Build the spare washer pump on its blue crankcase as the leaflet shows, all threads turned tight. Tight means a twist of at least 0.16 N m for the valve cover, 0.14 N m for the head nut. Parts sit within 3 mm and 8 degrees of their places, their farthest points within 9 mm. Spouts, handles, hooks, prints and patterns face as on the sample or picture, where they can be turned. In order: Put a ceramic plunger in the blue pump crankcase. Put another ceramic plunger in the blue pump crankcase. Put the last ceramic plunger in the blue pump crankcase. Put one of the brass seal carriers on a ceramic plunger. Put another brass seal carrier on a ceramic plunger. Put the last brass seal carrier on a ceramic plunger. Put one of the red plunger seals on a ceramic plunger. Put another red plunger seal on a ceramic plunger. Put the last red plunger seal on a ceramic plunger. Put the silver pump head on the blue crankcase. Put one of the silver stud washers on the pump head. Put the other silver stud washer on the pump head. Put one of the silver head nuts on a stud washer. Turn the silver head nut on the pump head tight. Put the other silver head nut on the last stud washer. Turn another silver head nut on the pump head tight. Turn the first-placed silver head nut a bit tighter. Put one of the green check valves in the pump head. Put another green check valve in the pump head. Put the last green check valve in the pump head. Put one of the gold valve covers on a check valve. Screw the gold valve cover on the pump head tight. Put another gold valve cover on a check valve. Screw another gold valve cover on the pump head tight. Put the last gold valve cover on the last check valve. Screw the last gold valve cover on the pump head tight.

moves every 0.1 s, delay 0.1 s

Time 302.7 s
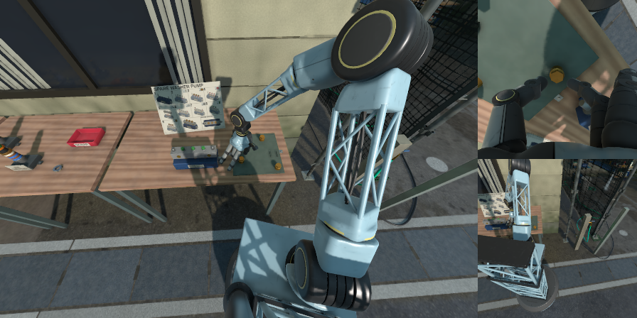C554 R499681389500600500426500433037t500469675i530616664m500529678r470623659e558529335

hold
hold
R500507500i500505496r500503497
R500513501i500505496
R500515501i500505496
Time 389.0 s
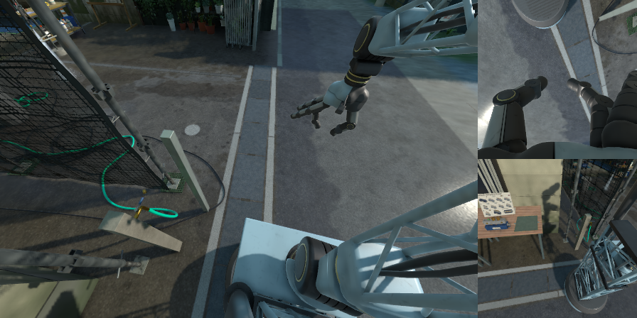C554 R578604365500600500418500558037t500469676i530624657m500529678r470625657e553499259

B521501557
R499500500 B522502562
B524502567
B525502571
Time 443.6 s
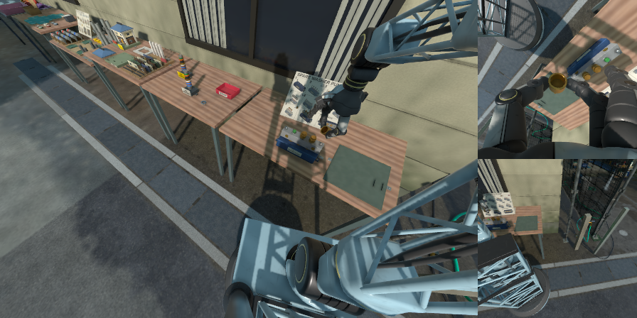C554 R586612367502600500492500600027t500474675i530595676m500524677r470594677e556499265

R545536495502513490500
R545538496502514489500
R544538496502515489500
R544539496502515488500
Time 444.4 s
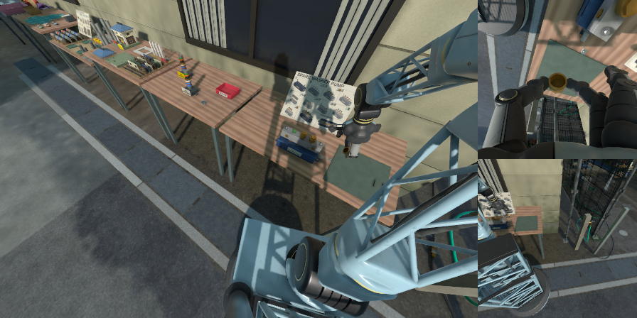C554 R622643365529596497529494596027t500474675i530595676m500524677r470594677e565504288

R541541498499514488500
R541542499498514488500
R540543498497515489500
R540543498497514489500
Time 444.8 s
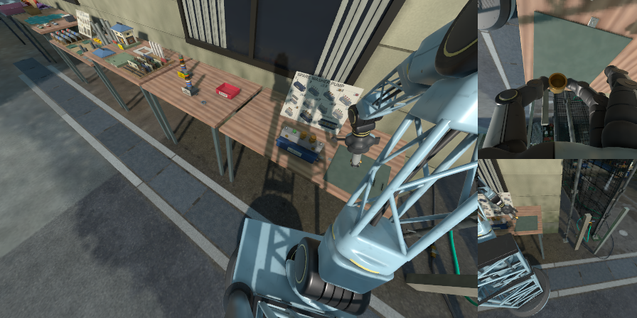C554 R640659364542590488547491588027t500474675i530595676m500524677r470594677e570514309

R539543498497513490500
R537543498496512491500e513539554
R533543498497509493500e517539546
R528542499499505495500e516536538
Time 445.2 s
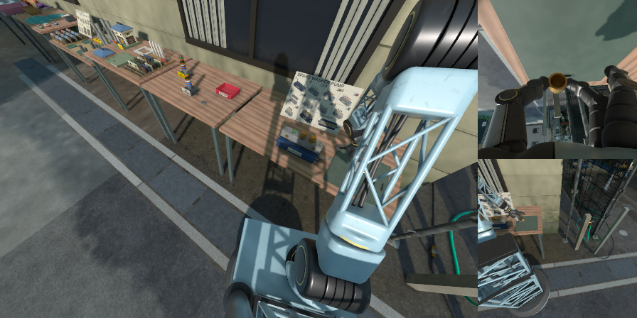C554 R655677362549584475561489579027t500474675i530595676m500524677r470594677e576529331

R518534499500502497500
R507524500
R501515501
R499509500
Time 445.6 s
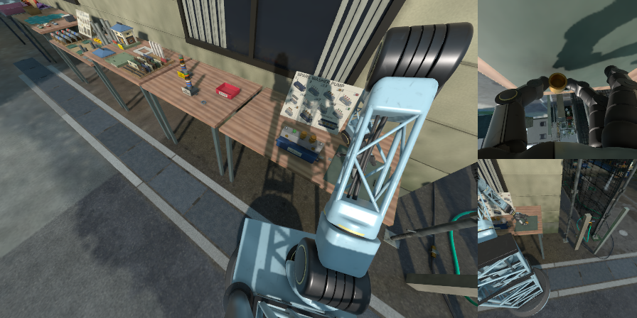C554 R661690362550582472563487577027t500474675i530595676m500524677r470594677e579537339

R500505500
R500503500
hold
hold
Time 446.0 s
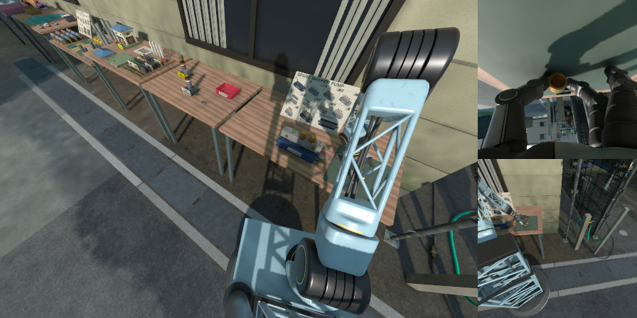C554 R661691362550582473563487577027t500474675i530595676m500524677r470594677e579538340

R500500500
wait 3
R500501500499500501500t500513496m500479493
R500501501498500502500t500503499m500495499
R500500501t500499500m500500499
Rm500500499
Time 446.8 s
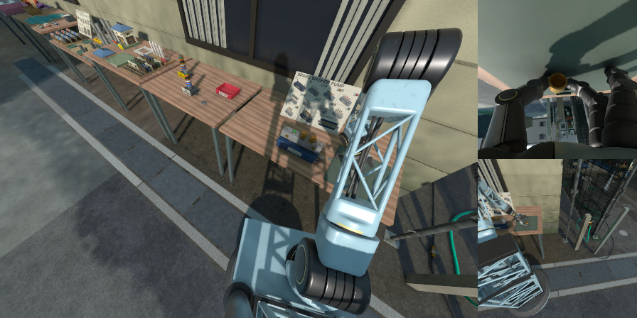C554 R661691362549582471563490577030t500473675i530595676m500527678r470594677e580538340

R499499500t500499500m500500499
R500498499t500499500
R501497499503500504500t500496500m500502500
R501497499505500508500t500492500i500512494m500506500r500513494
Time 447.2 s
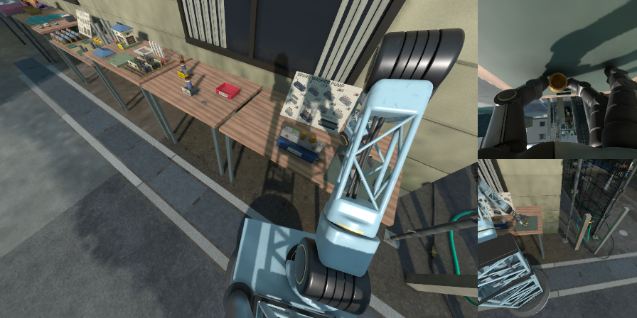C554 R661691362548583472563490577033t500471675i530595676m500528677r470594677e581537338

R503497498509500512500i500518490m500507500r500517491e528484471
R503498498511500515500i500518489m500504500r500517490e531483467
R503498498512500516500i500515490r500512491e534485464
R503498498512500516500i500513490r500511491e535488464
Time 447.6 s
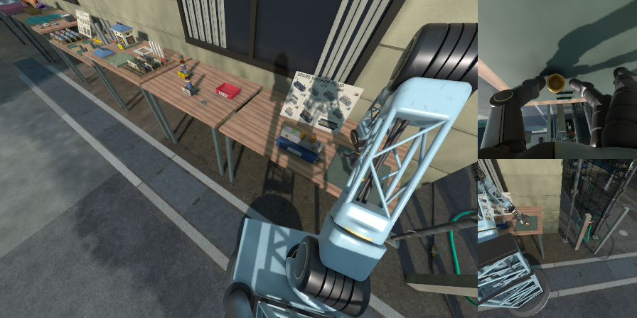C554 R662690362534592482564491576046t500465675i530613667m500533677r470612667e593531327

R502499498512500515500m500500501r500511491e535491465
R502498498511500514500i500504496e535493465
R503499498511501514500i500504496e536496465
R503499499512501514500i500505496e537498464
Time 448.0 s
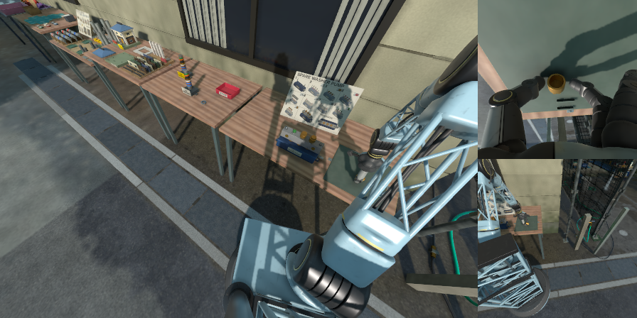C554 R662690361513599497566493575046t500464675i530620661m500534678r470624658e606529314

R502499498513501514500r500501499e537501463
R502499498513500514500i500504497e536503463
R503500498513500515500i500501499e537507464
R503500499514500515500e537509464
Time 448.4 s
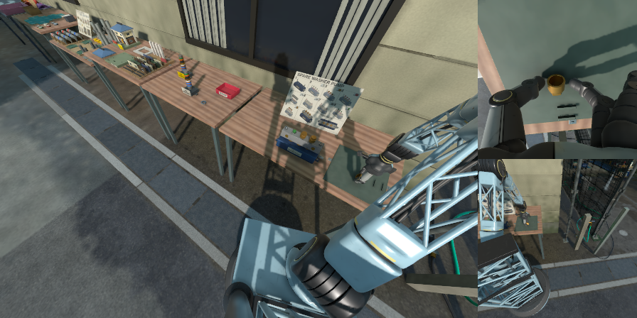C554 R663690361497599511567493574046t500464675i530626656m500534678r470624657e619529301

R503500498514501515500e537512464
R503501497515501516500e537515465
R503502497518501518500i500502498e540521464
R503502497521501520500e543527465
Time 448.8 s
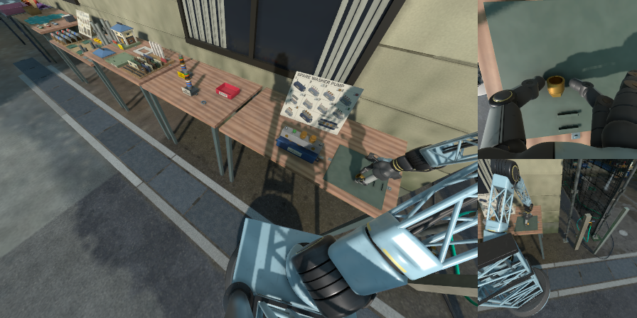C554 R663690360475591532569494572046t500464675i530623659m500534678r470625657e633535288

R504502497524501521500e544533469
R504503498525500521500e547541467
R504503498524500520500i500503497e547546463
R503503497522500518500e543548462
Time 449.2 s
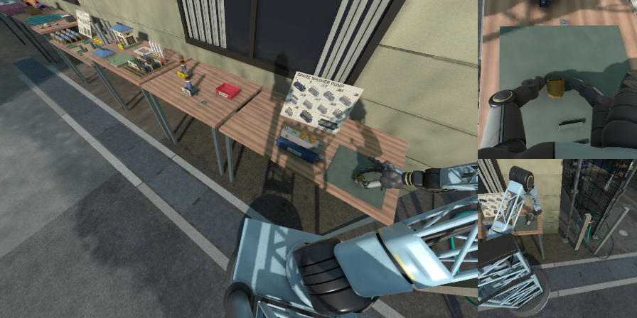C554 R664691360455571554571491570046t500464675i530623659m500534678r470625657e650549275

R502502498518500515500
R501502499514501511500
R500501500509501507500
R500500499
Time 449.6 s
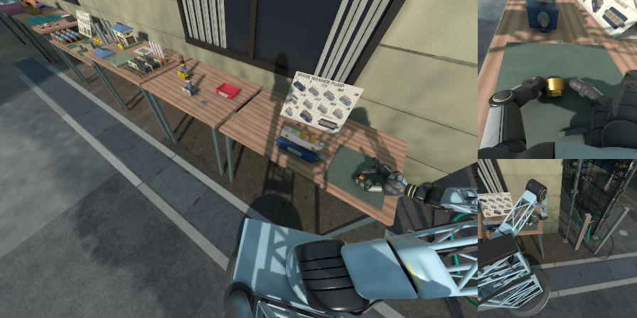C554 R664691360444548568573489568046t500464675i530622659m500534678r470625657e660562266

hold
hold
hold
R502503497501494502500
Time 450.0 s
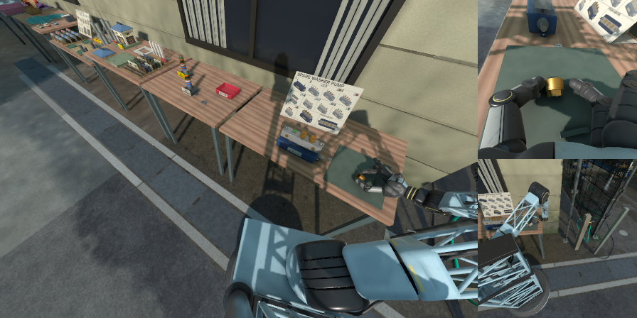C554 R664691360443546569573489568046t500464675i530622659m500534678r470625657e661563265

R503505495502490503500t500501501i500502498m500498500
R503506495501492502500t500504501m500494500
R501503498500497501500t500504500
R500500499t500505500i500503497m500494500
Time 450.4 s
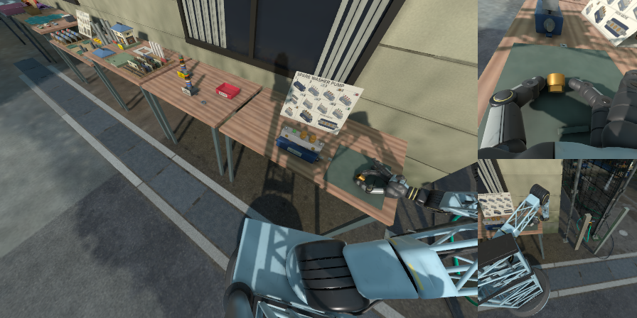C554 R665692358436543563566490574039t500467676i530621660m500529678r470625657e663568267

Rt500506500
Rt500506499i500502498m500492498r500498502
Rt500501500i500504497m500499500r500501500
Rt500504499i500503497m500493498r500499501
